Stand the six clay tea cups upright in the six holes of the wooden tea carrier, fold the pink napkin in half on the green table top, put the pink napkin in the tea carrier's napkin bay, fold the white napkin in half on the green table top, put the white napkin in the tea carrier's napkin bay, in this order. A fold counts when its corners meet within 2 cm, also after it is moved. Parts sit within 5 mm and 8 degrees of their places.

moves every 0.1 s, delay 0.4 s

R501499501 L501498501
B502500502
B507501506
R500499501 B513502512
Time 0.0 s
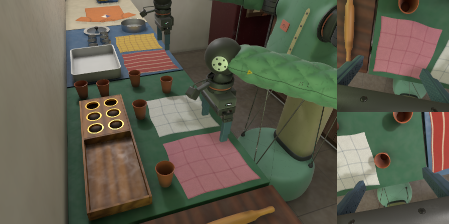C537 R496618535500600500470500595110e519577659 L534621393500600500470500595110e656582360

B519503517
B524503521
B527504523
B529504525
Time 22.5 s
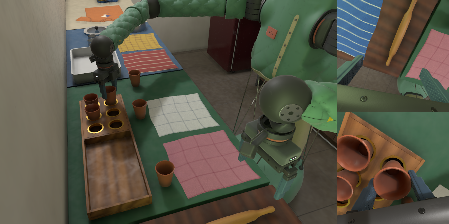C537 R438656486500600500547500589059e480594607 L554620347500600500455500589110e680583347

hold
R501498501
hold
hold
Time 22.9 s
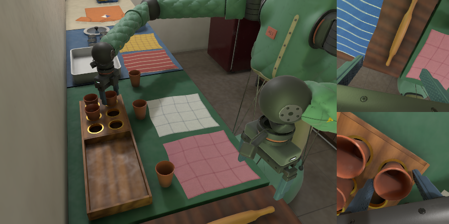C537 R438661486500600500546500589075e480596606 L554620347500600500455500589110e680583347

R500491501
R501482502
R502469504
R504461508500500500510
R509467522
R515481537
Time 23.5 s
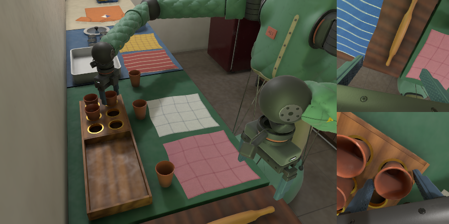C537 R438660486500600500546500589075e480596606 L554620347500600500455500589110e680583347

R518493547
R519499548
R520502548
R520503548e514500542
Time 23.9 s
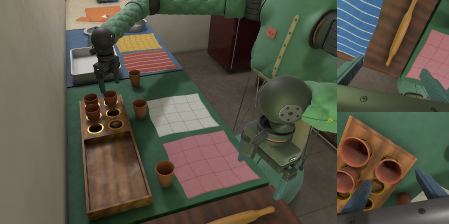C537 R440647491500600500546500589085e480590611 L554620347500600500455500589110e680583347

R521503549
R520502547
R519502547
R517502543
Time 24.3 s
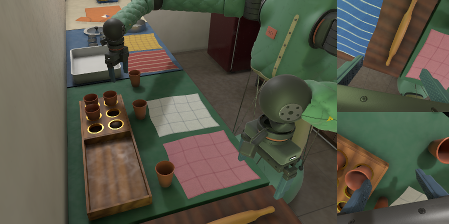C537 R448646511499600500546500589085e485590632 L554620347500600500455500589110e680583347

R512505530
R507507516
R503505507
hold
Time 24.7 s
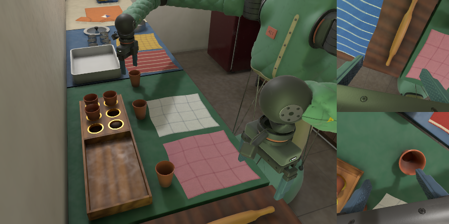C537 R456647531499600500546500589085e494590652 L555620347500600500455500589110e680583347

hold
hold
R501505501
R501513501
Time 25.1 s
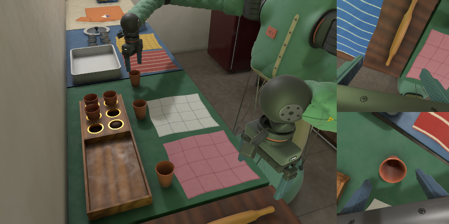C537 R459650540500600500546500589085e498591660 L554620347500600500455500589110e680583347

R501523500
R501528500499500500500
R501525501
R500517502e497505494
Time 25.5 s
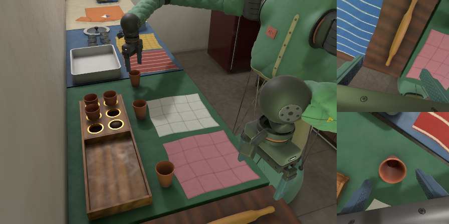C537 R459651540500600500546500589085e498591660 L554620347500600500455500589110e680583347

R501508501
hold
R501499501
hold
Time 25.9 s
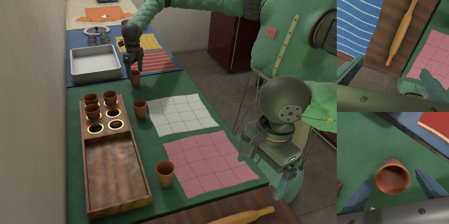C537 R459662539500600500546500589085e498595660 L554620347500600500455500589110e680583347

R500499501500500500467
hold
hold
hold
R501497501
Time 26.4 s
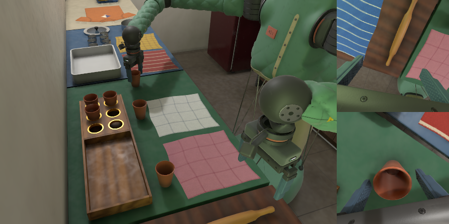C537 R460664539500600500546500589085e498595660 L554620347500600500455500589110e680583347

R501490501
R500481501
R500466501
R500453500
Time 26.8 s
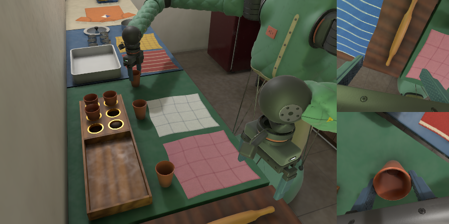C537 R459664539500600500546500589061e498595660 L554620347500600500455500589110e680583347

R499447495
R496450487
R492465471
R487481458e476491453
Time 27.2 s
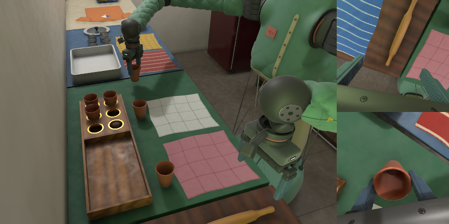C537 R459653539500600500546500589061e498593660 L554620347500600500455500589110e680583347

R485492450e475492447
R485497450
R485499448
R485498449
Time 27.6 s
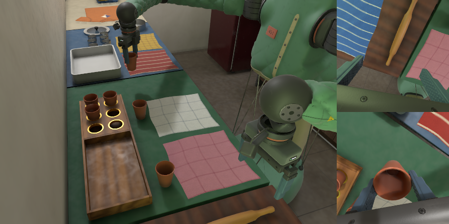C537 R457636530500600500546500589061e495587654 L555620347500600500455500589110e680583347

R485498449
R485498448
R485499449
R485499450
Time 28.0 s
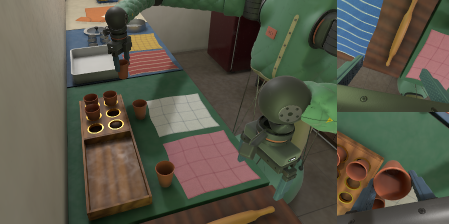C537 R451635510501600500546500589061e486585632 L554620347500600500455500589110e680583347

R484498450
R484498449
R484498449e500500436
R485499450e503500435
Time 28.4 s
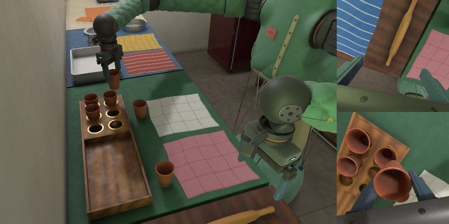C537 R443635485501600500546500589061e480585609 L554620347500600500455500589110e680583347

R485503450e506502431 Le492500499
R486511455
R489522466
R493533479
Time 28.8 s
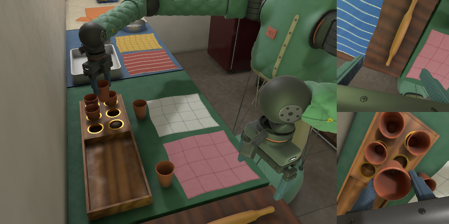C537 R436635462501600500546500589061e479585585 L554620347500600500455500589110e680583347

R496530492
R499522498
R500509502
R501502502500500500500
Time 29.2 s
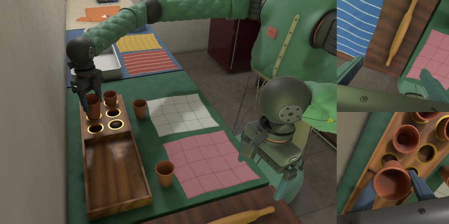C537 R431642444500600500546500589061e482586563 L554620347500600500455500589110e680582347

hold
hold
R500504501
R500510501
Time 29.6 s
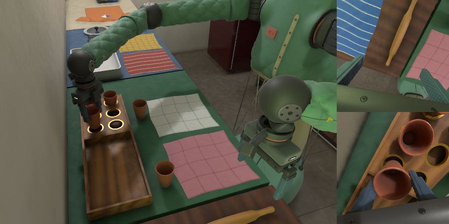C537 R431651442500600500546500589061e482591559 L554620347500600500455500589110e680582347

R500516502
R501517502
R501516502
R501513501500500500515
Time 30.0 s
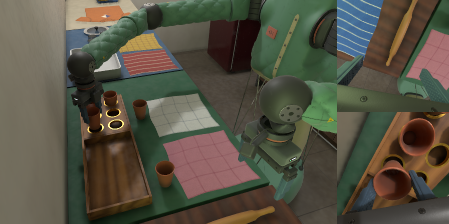C537 R431652442500600500546500589061e482591559 L555620347500600500455500589110e680582347

R501507501
hold
R500498502
hold
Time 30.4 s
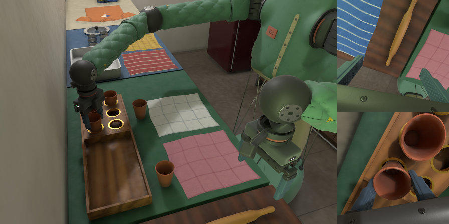C537 R431660442500600500546500589061e483595559 L554620347500600500455500589110e680582347

hold
hold
R501490501
R501479500500500500510
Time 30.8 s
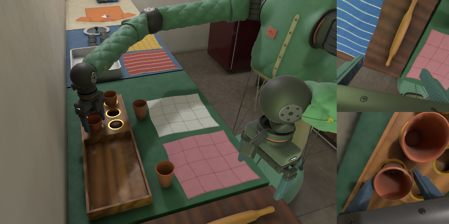C537 R431661442500600500546500589076e483596559 L554620347500600500455500589110e680582347

R504464498
R511458494
R524467482
R537484471
R542496466
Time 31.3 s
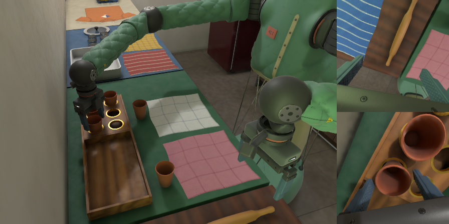C537 R431657442500600500546500589076e483594559 L554620347500600500455500589110e680582347

R543500465
R544501465
R543500466
R544500465
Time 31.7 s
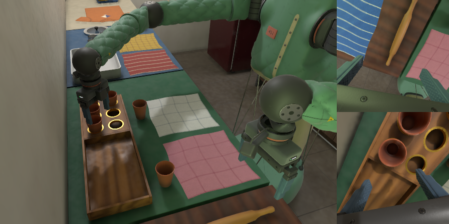C537 R440645435500600500546500589086e484588554 L555620347500600500455500589110e680582347

R544500465
R544501465
R542501466
R542500467
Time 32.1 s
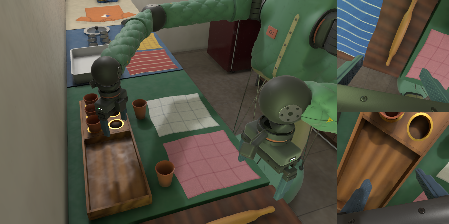C537 R456646421500600500546499589086e487589544 L554620347500600500455500589110e680582347

R543500466
R542500467
R540501469
R528503478
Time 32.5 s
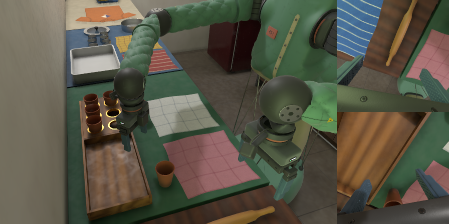C537 R477647404500600501546499589086e493590530 L554620347500600500455500589110e680582347

R516506488
R506504497
hold
hold
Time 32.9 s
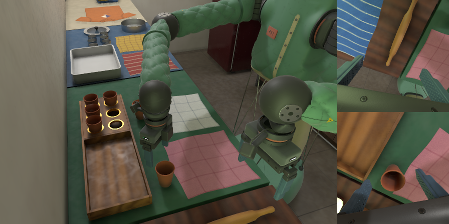C537 R493648390500600500546499589086e501590516 L554620347500600500455500589110e680582347

R501498501
hold
hold
R500505502
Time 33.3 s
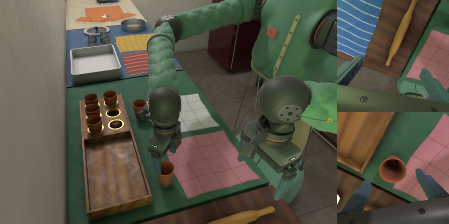C537 R499650385500600500546499589086e503591513 L554620347500600500455500589110e679582347

R500513502
R501522501
R501527501499500501500
R501524502
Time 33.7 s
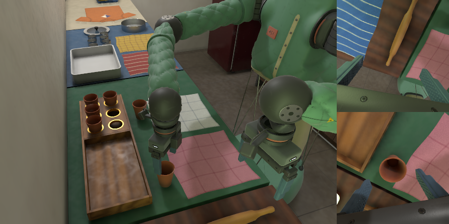C537 R500650385500600500546500589086e503591513 L555620347500600500455500589110e680582347

R500516502
R501506501
hold
hold
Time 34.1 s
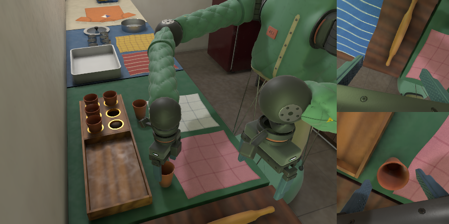C537 R500659385500600500546500589086e503596513 L554620347500600500455500589110e680582347

R500498502
hold
hold
R501498501500500500467
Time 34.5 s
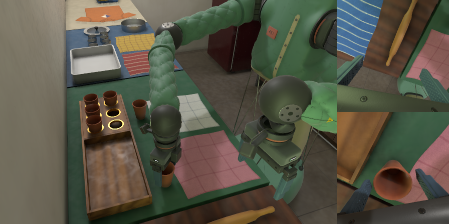C537 R500664385500600500546501589086e504598513 L554620347500600500455500589110e680582347

hold
hold
hold
hold
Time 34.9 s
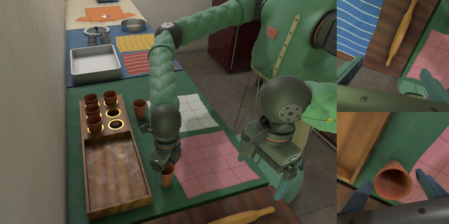C537 R500664385500600500546501589086e504598513 L554620347500600500455500589110e680582347

hold
R500495502500500500490
R500488502
R498475504
R495463508
R488460518
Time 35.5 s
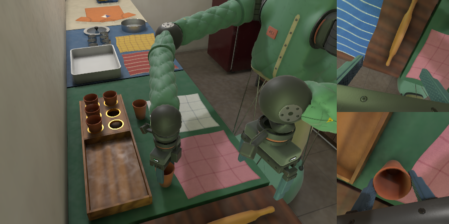C537 R500664385500600500546500589060e504598513 L554620347500600500455500589110e680582347

R480469529
R472480537
R470491540
R468496542
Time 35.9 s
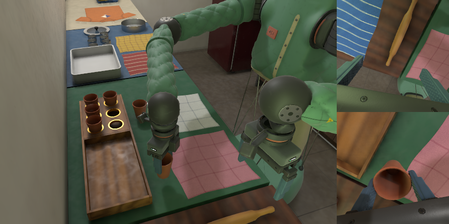C537 R498653387500600500546501589060e502593515 L554620347500600500455500589110e680582347

R469498542
R470498542
R469498543
R469498542
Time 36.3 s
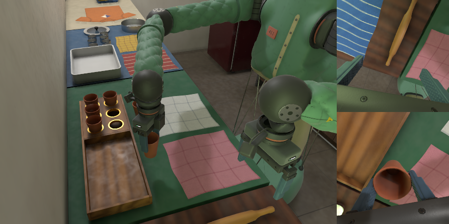C537 R486646403500600499546501589060e494589528 L554620347500600500455500589110e680582347

R469499542
R468499542
R469498542
R470499541
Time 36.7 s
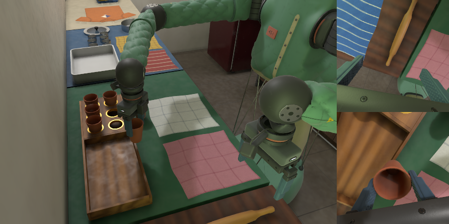C537 R472646420500600499546501589060e486589546 L554620347500600500455500589110e680582347

R470501540
R478506530
R488511517
R497510505
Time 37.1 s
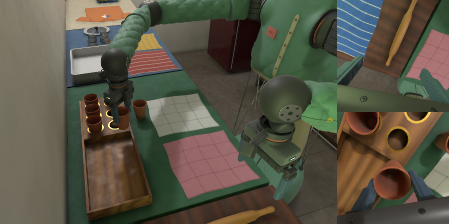C537 R458646438500600500546501589060e482589562 L554620347500600500455500589110e680582347

R500504501
hold
hold
hold
